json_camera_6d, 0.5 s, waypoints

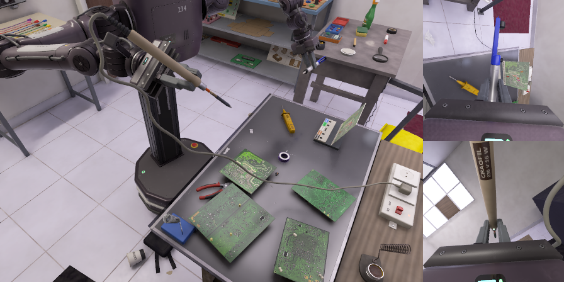R -39 -118 521, 81 34 -47, -45 88 -15, 17. L 450 -336 1212, 44 82 37, 59 5 -81, 18. Base. Camera 847, 0 -72 -70
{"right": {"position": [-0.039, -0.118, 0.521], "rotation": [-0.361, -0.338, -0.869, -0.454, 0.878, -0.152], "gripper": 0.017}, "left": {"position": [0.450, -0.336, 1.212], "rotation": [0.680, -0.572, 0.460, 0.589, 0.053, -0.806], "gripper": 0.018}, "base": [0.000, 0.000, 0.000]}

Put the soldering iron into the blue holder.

{"right": {"position": [-0.117, 0.065, 0.564], "rotation": [-0.172, -0.140, -0.975, -0.696, 0.717, 0.020], "gripper": 0.000}, "left": {"position": [0.450, -0.336, 1.211], "rotation": [0.680, -0.573, 0.458, 0.588, 0.053, -0.807], "gripper": 0.000}, "base": [0.000, 0.000, 0.000]}
